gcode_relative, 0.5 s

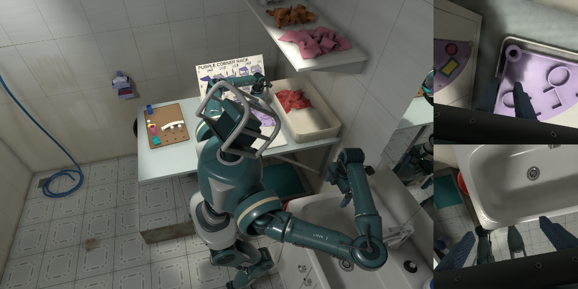R 381 -202 227, 0 0 -100, -18 -98 0, 110. L 452 580 31, 0 0 -100, -15 -99 0, 26. Base. Camera -211 -596 1165, 21 64 -74, 93 -37 -6

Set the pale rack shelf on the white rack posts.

T2 G91 G1 X0.3 Y0.7 Z-3.1 A0.0 B0.0 C0.0 S9.4
